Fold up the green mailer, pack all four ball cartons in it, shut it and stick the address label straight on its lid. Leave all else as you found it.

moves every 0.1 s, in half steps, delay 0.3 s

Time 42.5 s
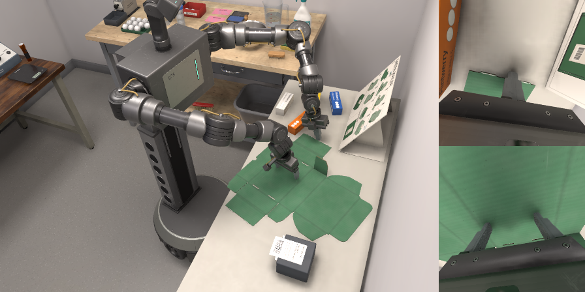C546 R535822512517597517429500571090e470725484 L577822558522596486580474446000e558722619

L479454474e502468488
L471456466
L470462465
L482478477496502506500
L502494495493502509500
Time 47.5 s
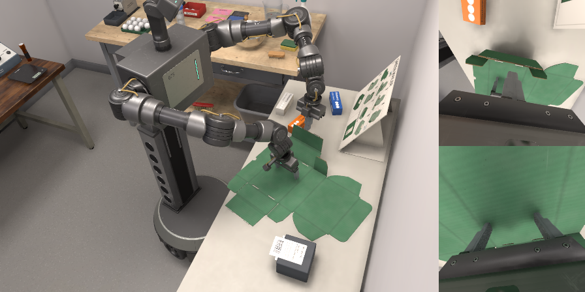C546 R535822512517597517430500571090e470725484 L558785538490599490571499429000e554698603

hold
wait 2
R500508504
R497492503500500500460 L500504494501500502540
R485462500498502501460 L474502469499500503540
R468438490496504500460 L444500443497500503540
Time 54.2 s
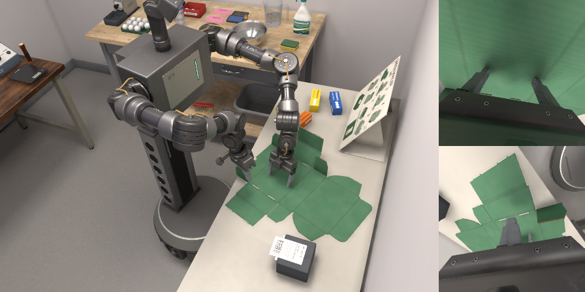C546 R494800485520597484446524581000e450700455 L525822501483597483570500429090e539727568

R546542407497500503500e503540497
R546548412496500502500e503556497
R541554420496500502500e509562505 Le498512501
R527558450
R513550479
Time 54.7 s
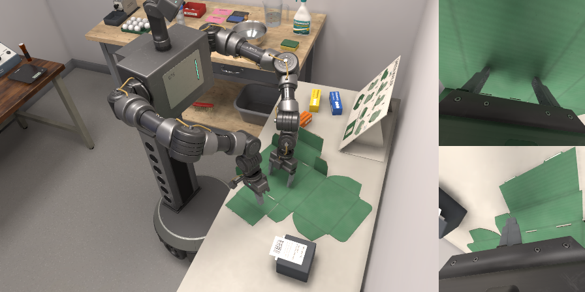C546 R504809461515597481446525580000e448708452 L525822501483597483570500429090e539727568

R505540496
R504526500
R512514508
R518506517
R517504515
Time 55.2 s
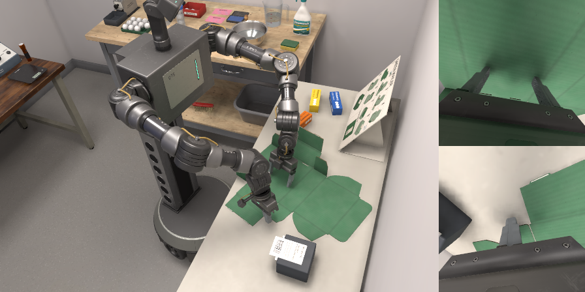C546 R509822450514597479446525580000e450720453 L525822501483597483570500429090e539727568

hold
hold
R509496505
R509486505
R512470508
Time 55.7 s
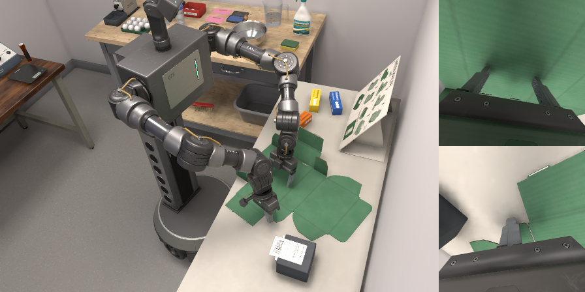C546 R510823452514597478446526580000e452722456 L525822501483597483570500429090e539727568

R515458511
R523452519
R524454521
R508478503505500496500
R486512482509498490500e460500460
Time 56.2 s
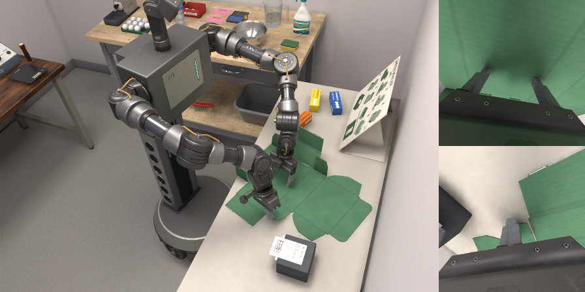C546 R511818452514597478446526580000e452718455 L525822501483597483570500429090e539727568

R478552472515494485500e442528444 Le499516503
R485570478520488481500e437546446
R504552494517486482500 L498522501
R520520507511486485500
R528484516508488488500
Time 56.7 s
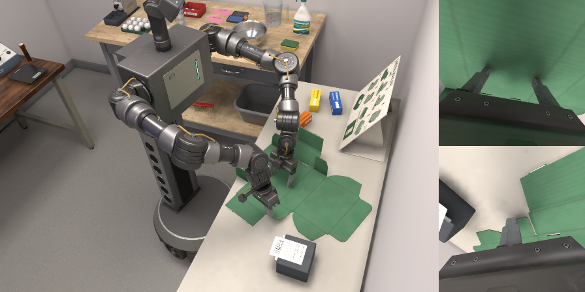C546 R511816452520597484446525580000e447716450 L525822501483597483570500429090e539727568

R525464520507488491500
R535450533504488494500 L497522499
R547450552499486498500 L497522499
R566460570496490502500
R577478577e572486565
